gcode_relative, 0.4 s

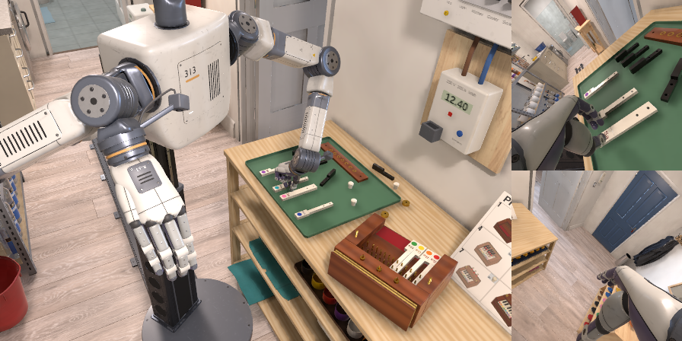R 390 -410 577, 0 0 -100, 94 -34 0, 96, tips 15 -12 123, 21 106 124, 4 106 125, -13 107 122, -28 104 102. L 198 358 58, -2 1 -100, 87 -50 -2, 13, tips 15 -33 124, 24 -60 126, 7 -61 126, -10 -40 66, -21 -39 59. Base. Camera 741 -711 1056, -43 66 -61, 84 55 0

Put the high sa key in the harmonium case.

T2 G91 G1 X-0.6 Y0.2 Z-2.8 A0.0 B0.0 C0.0 S36.1
T2 M100 (thumb) -0.1 12.1 0.0
T2 M100 (index) -0.5 -12.0 0.0
T2 M100 (middle) 0.0 -10.9 0.0
